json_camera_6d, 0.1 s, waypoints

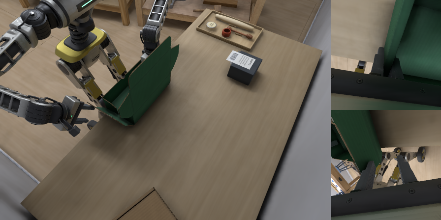R -293 15 822, 34 4 94, -48 87 13, 44. L -55 -187 1031, 1 54 84, -55 70 -45, 9. Base. Camera 1696, 0 -54 -84
{"right": {"position": [-0.293, 0.015, 0.822], "rotation": [0.812, 0.492, -0.314, -0.475, 0.869, 0.135], "gripper": 0.044}, "left": {"position": [-0.055, -0.187, 1.031], "rotation": [0.834, 0.460, -0.304, -0.552, 0.703, -0.448], "gripper": 0.009}, "base": [0.000, 0.000, 0.000]}

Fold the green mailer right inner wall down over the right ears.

{"right": {"position": [-0.250, -0.037, 0.847], "rotation": [0.812, 0.491, -0.316, -0.454, 0.871, 0.186], "gripper": 0.044}, "left": {"position": [-0.056, -0.182, 1.037], "rotation": [0.828, 0.474, -0.300, -0.561, 0.693, -0.453], "gripper": 0.000}, "base": [0.000, 0.000, 0.000]}
